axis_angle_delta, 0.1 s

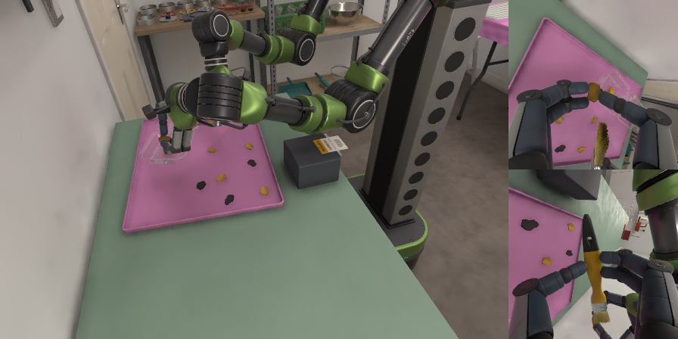R 564 206 998, -13 86 -50, -25 45 85, 15, tips 0 -16 129, 12 16 130, -12 16 130. L 739 255 1006, 48 -34 -81, 22 -85 48, 11, tips 0 15 129, 12 -14 131, -12 -12 131. Base. Camera 663 900 1411, -14 -75 -64, -97 25 -7

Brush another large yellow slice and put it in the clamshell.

right position: 0.1 1.2 0.0; rotation: -0.21 0.49 0.85 0.6; gripper: 0.0; thumb: 0.0 1.2 -0.7; index: 0.0 -1.0 -0.5; middle: 0.0 -1.0 -0.6
left position: 0.2 -0.2 0.9; rotation: -0.20 -0.61 -0.76 4.0; gripper: 0.0; thumb: 0.0 -0.5 -0.3; index: 0.0 0.5 -0.2; middle: 0.0 0.5 -0.2
base: 0.0 0.0 0.0
